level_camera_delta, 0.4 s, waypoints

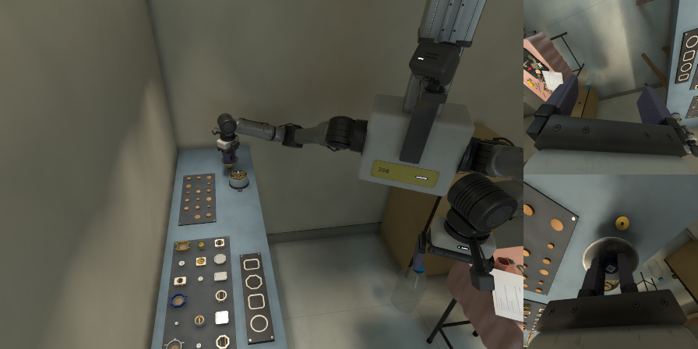R -161 819 1233, 0 100 1, 61 0 79, 23. L 359 528 394, 0 100 0, -93 0 36, 94. Camera 914, -1 60 80, 100 1 0

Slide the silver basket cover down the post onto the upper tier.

R541501430499501499496 L500500500
